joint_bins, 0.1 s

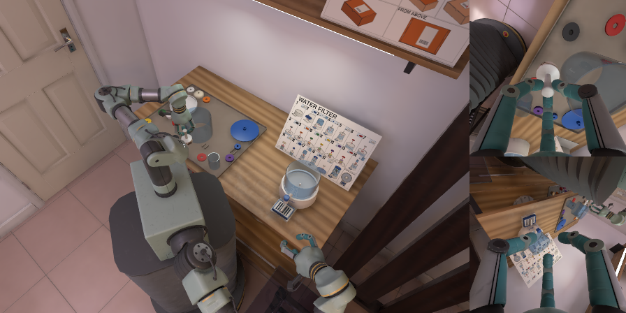R joints 58 78 -40 119 -75 91 103, 354 -249 299, -1 77 -64, -1 64 77, 40, tips 0 -28 147, 24 14 147, -24 14 147. L joints 88 119 -88 140 -125 108 81, 161 482 153, 0 1 -100, -8 100 1, 16, tips 0 16 146, 14 -8 146, -14 -8 146. Torso joints 344. Base. Camera 68 -513 1268, 19 56 -81, 94 -35 -2

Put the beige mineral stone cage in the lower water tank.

129 127 128 128 128 129 129 72 128 128 128 128 128 128 128 128 128 124 118 147 121 130 144 123 2 128 127 127 126 129 126 130 129 127 126 128 128 128
